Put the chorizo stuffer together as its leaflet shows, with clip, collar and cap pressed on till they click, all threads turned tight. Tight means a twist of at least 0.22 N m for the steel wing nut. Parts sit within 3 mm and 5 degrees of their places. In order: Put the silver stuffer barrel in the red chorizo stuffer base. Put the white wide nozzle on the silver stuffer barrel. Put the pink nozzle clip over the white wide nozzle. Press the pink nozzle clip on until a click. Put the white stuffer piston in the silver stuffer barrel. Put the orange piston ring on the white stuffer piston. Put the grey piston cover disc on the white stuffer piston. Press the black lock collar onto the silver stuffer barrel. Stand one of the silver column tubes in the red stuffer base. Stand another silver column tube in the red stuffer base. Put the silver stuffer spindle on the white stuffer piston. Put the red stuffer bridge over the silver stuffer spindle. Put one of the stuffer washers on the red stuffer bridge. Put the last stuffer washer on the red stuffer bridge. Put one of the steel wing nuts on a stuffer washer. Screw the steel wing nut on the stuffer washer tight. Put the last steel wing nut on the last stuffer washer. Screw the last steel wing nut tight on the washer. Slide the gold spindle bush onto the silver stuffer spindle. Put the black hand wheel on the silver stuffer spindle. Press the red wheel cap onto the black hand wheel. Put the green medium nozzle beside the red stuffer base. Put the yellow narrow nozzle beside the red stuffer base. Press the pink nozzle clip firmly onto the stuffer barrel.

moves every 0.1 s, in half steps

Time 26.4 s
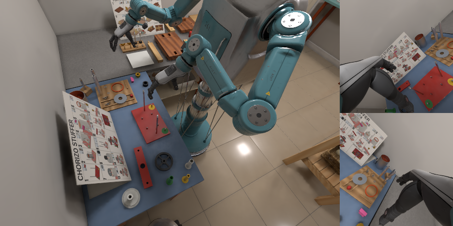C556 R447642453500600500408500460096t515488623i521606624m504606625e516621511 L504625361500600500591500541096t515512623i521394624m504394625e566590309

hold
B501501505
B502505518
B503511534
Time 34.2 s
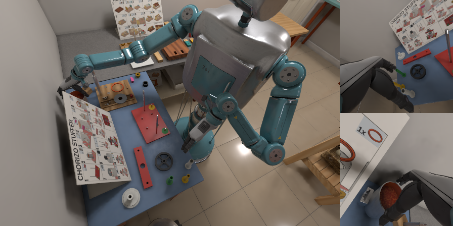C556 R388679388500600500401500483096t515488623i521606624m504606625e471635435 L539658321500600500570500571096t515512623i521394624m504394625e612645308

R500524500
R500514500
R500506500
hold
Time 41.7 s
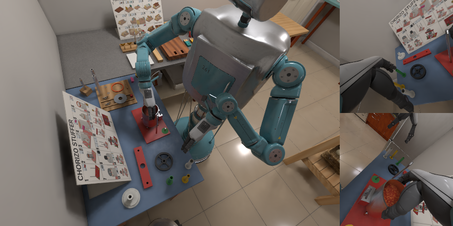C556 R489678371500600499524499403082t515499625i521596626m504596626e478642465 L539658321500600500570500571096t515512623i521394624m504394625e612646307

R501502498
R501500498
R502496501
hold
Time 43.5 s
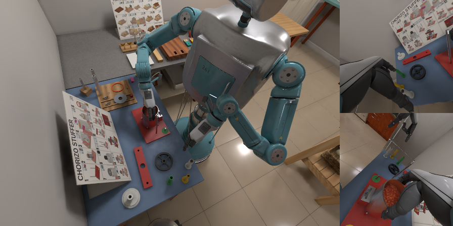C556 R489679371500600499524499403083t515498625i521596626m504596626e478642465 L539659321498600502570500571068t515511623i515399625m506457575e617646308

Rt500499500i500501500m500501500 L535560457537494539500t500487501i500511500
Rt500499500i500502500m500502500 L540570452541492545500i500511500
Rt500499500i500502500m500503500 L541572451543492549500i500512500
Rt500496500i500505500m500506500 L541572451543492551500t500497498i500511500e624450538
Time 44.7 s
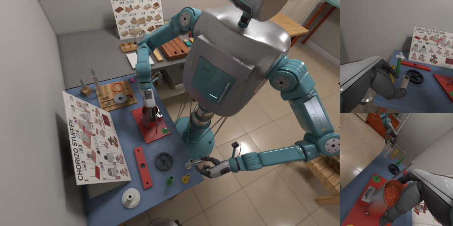C556 R490679371500600499524499403096t515488623i522606624m504606626e478642465 L552686304438562549563501578022t515480624i515430625m507457574e662629312

L513524482511496514500e472452447
L519528474511494514500e469464457
L518530480514496518500e472490476
R500500500 L517530483516498518500
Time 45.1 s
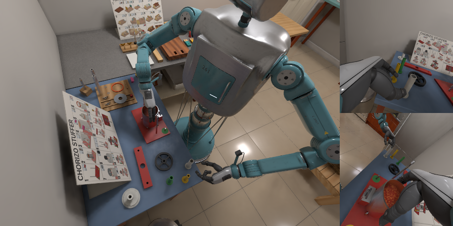C556 R490679371500600499524499403096t515488623i522606624m504606626e478642465 L554690300431552551560501580024t515480624i515426625m506457574e656622303

L515532487516500518500
R500484500 L508528493515498516500
R500460500 L498524499512498512500
R500428500 L491518505506498507500
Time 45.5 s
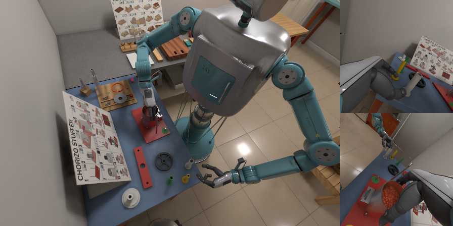C556 R490675371500600499524499403096t515488623i522606624m504606626e477641464 L556696298425536555559499581024t515481624i515426625m506457574e651627303

R498404499e475480477 L490510507
R486394507500506500500 L494504504
R467398518500514500500 L497502501500500500500
R437422530500524500500
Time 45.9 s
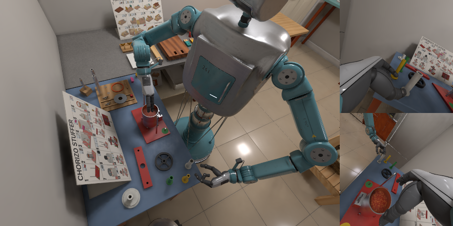C556 R486655373500600499519499402096t515488623i522606624m504606626e471635462 L555698299424534555559500581024t515481624i515426625m506457574e650629304

R412452543501534498500
R399474550501540498500
R396482553502542501500
R397484551502540501500
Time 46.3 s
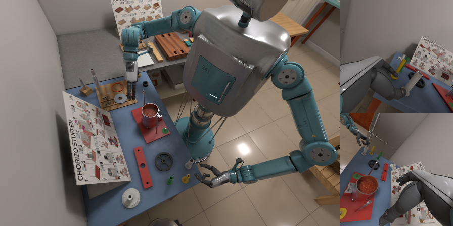C556 R467647383500600499492499400096t515488623i522606624m504606626e470625474 L555698299424534555559500581024t515481624i515426625m506457574e650630304

R399484550502540501500 L500500500
R414486542500534500500
R437490530500524500500
R466494517502514501500
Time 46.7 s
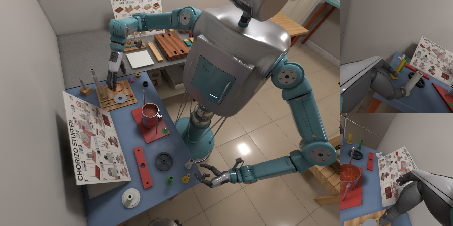C556 R450644391501600499470500404096t515488623i522606624m504606626e470619481 L555698299424534555559500581024t515481624i515426625m506457574e650629304

R486498507501506503500
hold
hold
L485506513
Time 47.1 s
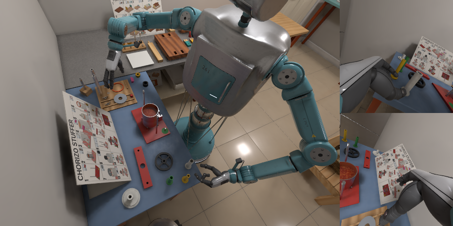C556 R447644392500600500466500406096t515488623i522606624m504606626e470618482 L555698299424534555559500581024t515481624i515426625m506457574e650629304

L469514523
L461518528
L463518527
L469514523
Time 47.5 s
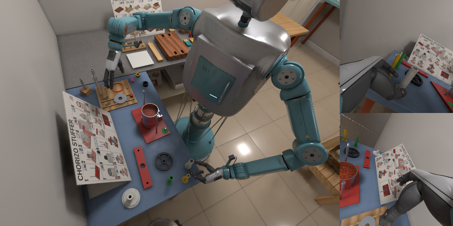C556 R447644392500600500466500406096t515488623i522606624m504606626e470618482 L548701304424534555559500581024t515480624i515426625m506457574e646635306

L478510514
L487506509
L492504507
hold
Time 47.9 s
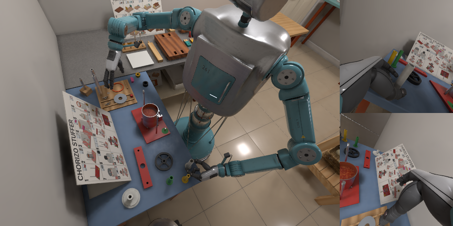C556 R447644392500600500466500406096t515488623i522606624m504606626e470618482 L544702307424534555559500581024t515480624i515426625m506457574e644638307

hold
hold
Lt500494500i500505500
Lt500489500i500511500
Lt500488500i500512500
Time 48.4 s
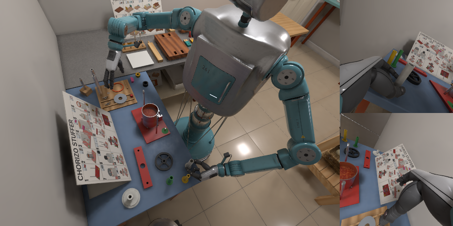C556 R447644392500600500466500406096t515488623i522606624m504606626e470618482 L544702307424534555559500581013t515473624i515433625m506457574e644638307

Lt500495500i500506500
Lt501493498i501508498m500500499
Lt502482494i503519493m500500497
Lt503471488i505528487
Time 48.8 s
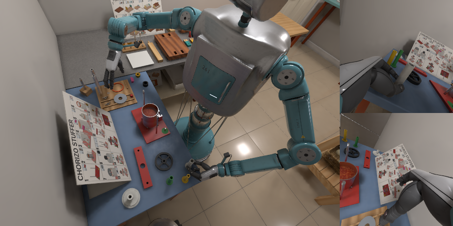C556 R447644392500600500466500406096t515488623i522606624m504606626e470618482 L544703307424534555559500581006t515468624i515439625m506457572e644638307

Lt503471488i505528487m500500497
L500488500500502500500m500500497
L499466502t504471488m500500497
L497454516490510498500t505471488m500500497
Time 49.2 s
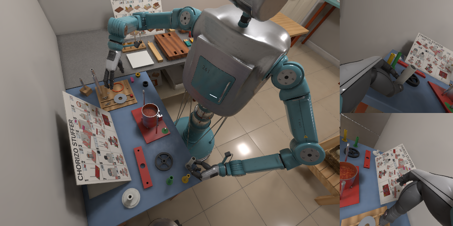C556 R447644392500600500466500406096t515488623i522606624m504606626e470618482 L544698307425535556560500580005t513468623i518439625m506457569e646636306

L493460543477526493500m500500497
L488472563467536491500
L488480569463540489500t507472488m500500497
L488484574464542488500
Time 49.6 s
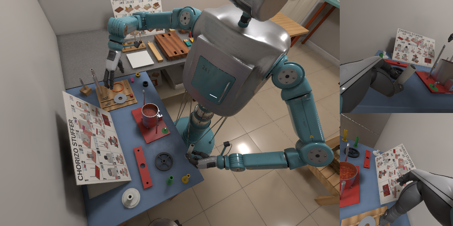C556 R447644392500600500466500406096t515488623i522606624m504606626e470618482 L542693320443554562578512561005t514468624i518439625m506456565e647631303

L488484574462544487500
L485486575461544489500i503526488m500499498
L483486574462542491500
L481486575463542494500
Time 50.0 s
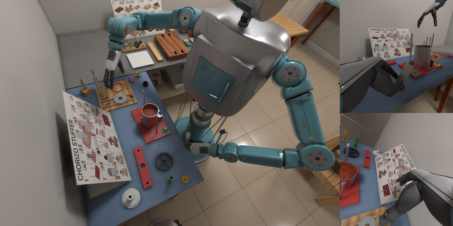C556 R447644392500600500466500406096t515488623i522606624m504606626e470618482 L540691336467574558594519530005t517468624i516439624m506456563e641627298

L477486573461544497500
L473486571462544502500t503473488i505525489m500499500
L469486572463542505500
L465488570464542507500t502474489i505524490
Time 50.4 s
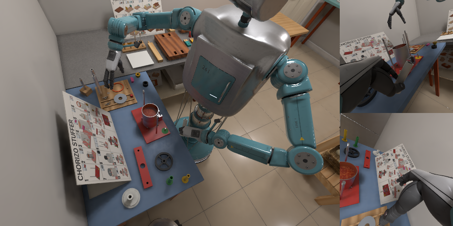C556 R447644392500600500466500406096t515488623i522606624m504606626e470618482 L535689351481588543597524493006t518467624i515439624m507455563e626625293

L462488568464542512500
L457488564464542516500
L456488561465540519500t500475489i505525489
L453488558468540522500t500475490
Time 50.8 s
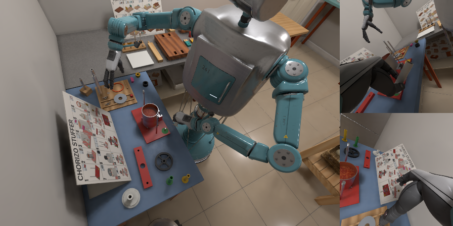C556 R447644392500600500466500406096t515488623i522606624m504606626e470618482 L526687363480595524586528459006t518467624i515439625m507455563e608624293

L451490557468542525500
L450490556470542526500
L450490554470542526500
L452490551471538524500
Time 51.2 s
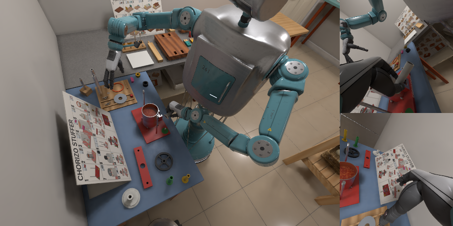C556 R447644392500600500466500406096t515488623i522606624m504606626e470618482 L515685374468594510563530429006t517467624i515439625m507455563e589621297

L457492546475534521500
L465496537481528518500
L478504523488520512500
L490510511493510506500
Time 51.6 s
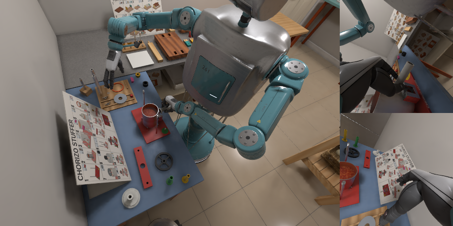C556 R447644392500600500466500406096t515488623i522606624m504606626e470618482 L508685380459591505546526415006t517467624i515439625m507455563e577617303

L496510505
L499508502
hold
hold
Lt500475490i505524490
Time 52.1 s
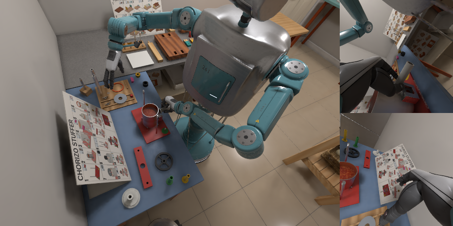C556 R447644392500600500466500406096t515488623i522606624m504606626e470618482 L508686381459591505546525415006t517467624i515439625m507455563e576618304

hold
L500500500500502500500
L499504497499506502500
L497508496499512502500
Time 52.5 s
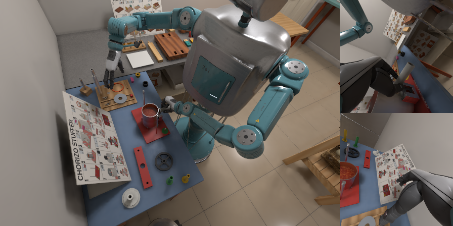C556 R447644392500600500466500406096t515488623i522606624m504606626e470618482 L508687380458591505544525414006t515467624i515439625m507455563e576618304

L499510497499510502500
L498508499
L502508501
L502506501
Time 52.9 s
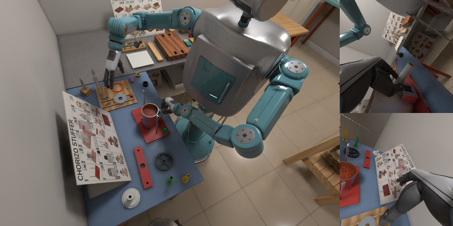C556 R447644392500600500466500406096t515488623i522606624m504606626e470618482 L508688380458590507540526412006t515467624i515439625m507455563e575617304

L500504500
L498504499
L500506500
L501506498
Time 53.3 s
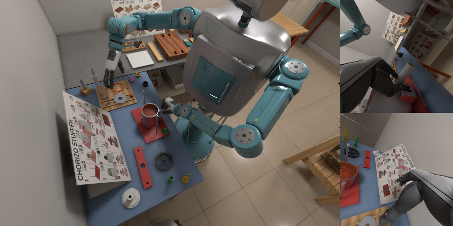C556 R447644392500600500466500406096t515488623i522606624m504606626e470618482 L508689380458590507540526412006t515467624i516439625m507455563e575618304

L501508498
L498510499
L498512499
L498512499
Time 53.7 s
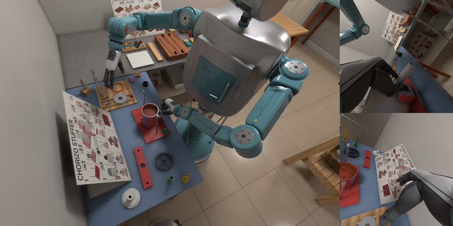C556 R447644392500600500466500406096t515488623i522606624m504606626e470618482 L508691380458590507540526412006t515467624i516438625m507455563e575619305

L498512499
L500500500
hold
L498500499
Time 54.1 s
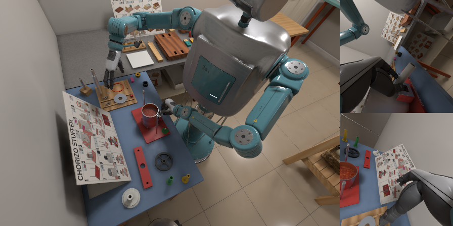C556 R447644392500600500466500406096t515488623i522606624m504606626e470618482 L508692380458590507540526412006t515467624i516438625m507455563e575620305

hold
hold
hold
hold
L498500499
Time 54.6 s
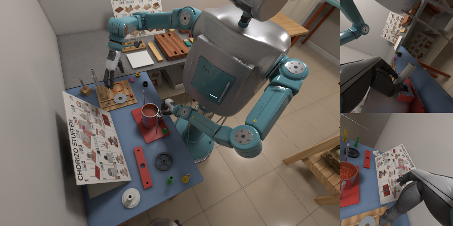C556 R447644392500600500466500406096t515488623i522606624m504606626e470618482 L508692380458590507540526412006t515467624i516438625m507455563e575620305

hold
L496500498
hold
hold
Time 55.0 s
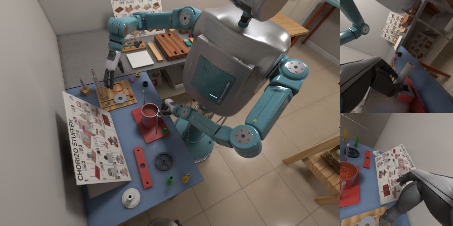C556 R447644392500600500466500406096t515488623i522606624m504606626e470618482 L508691380458590507540525412006t516467624i516438625m507455563e575620305

L499502497
hold
L501504498
hold
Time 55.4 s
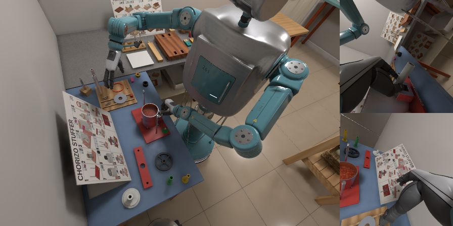C556 R447644392500600500466500406096t515488623i522606624m504606626e470618482 L508692380458590507540525412006t515467624i516438625m507455563e575620305

L500502500
hold
L499502502
hold
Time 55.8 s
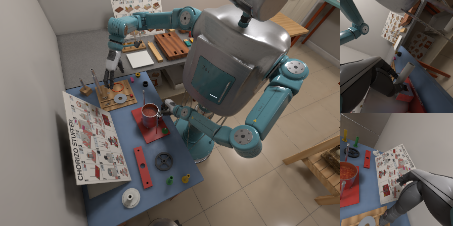C556 R447644392500600500466500406096t515488623i522606624m504606626e470618482 L508692380458590507540525412006t515467624i516438625m507455563e575620305

L497502501
L498504499
L498506499
L499508497
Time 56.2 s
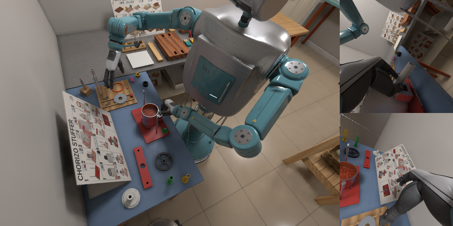C556 R447644392500600500466500406096t515488623i522606624m504606626e470618482 L508693380458590507540526412006t516467624i516438625m507455563e575620305

L499508497
L501508498
L500508500
L500508500
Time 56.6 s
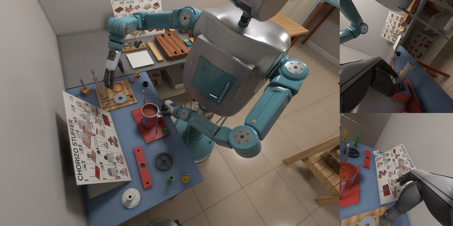C556 R447644392500600500466500406096t515488623i522606624m504606626e470618482 L508694380458590507540526412006t516467624i516438625m507455563e575622305

L499508502
L499508502
L499508502
L500508500
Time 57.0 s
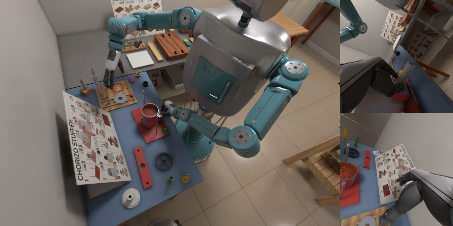C556 R447644392500600500466500406096t515488623i522606624m504606626e470618482 L508696380458590507540525412006t516467624i516438625m507455563e576623306

L498508499
L498508499
L498508499
L499508497
